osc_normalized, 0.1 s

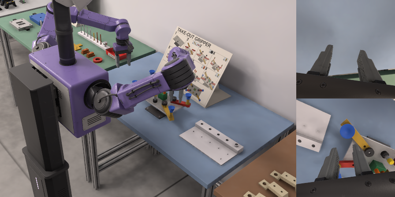R 444 -222 1010, 1 1 -100, -55 84 1, 30. L 504 241 970, 0 0 -100, -94 34 0, 52. Base. Camera -562 -1171 1938, 55 62 -56, 75 -66 1

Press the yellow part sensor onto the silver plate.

[-0.003, -0.165, -0.003, 0.000, 0.000, 0.000, 0.35, 0.000, 0.000, 0.000, 0.000, 0.000, 0.000, -0.11, 0.000, 0.000, 0.000]
